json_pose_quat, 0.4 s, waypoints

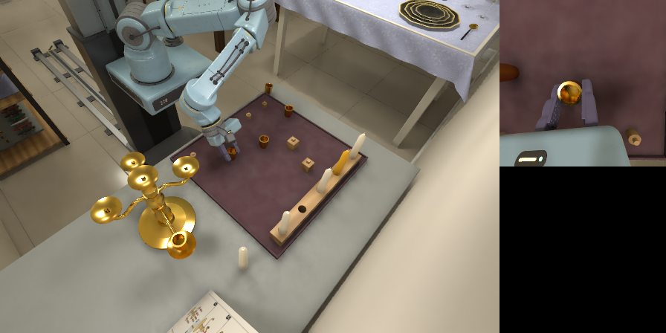R 558 -69 33, 52 3 -85, 7 -100 0, 29. Camera 942 -390 684, -39 42 -82, 72 70 2
{"arm": {"position": [0.558, -0.069, 0.033], "rotation": [0.007, -0.962, -0.033, -0.272], "gripper": 0.029}}

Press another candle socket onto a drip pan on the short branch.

{"arm": {"position": [0.558, -0.069, 0.049], "rotation": [0.007, -0.961, -0.033, -0.273], "gripper": 0.000}}
